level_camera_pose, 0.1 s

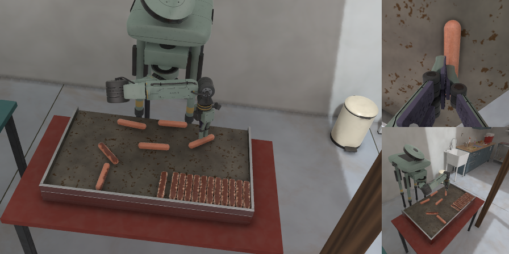R 160 1218 1280, 5 100 -8, -55 9 83, 0. Base. Camera 1284, 6 68 73, 100 -9 0
R540804570505600492445509583000 B500500500

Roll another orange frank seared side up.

R541808570509599487445516582000
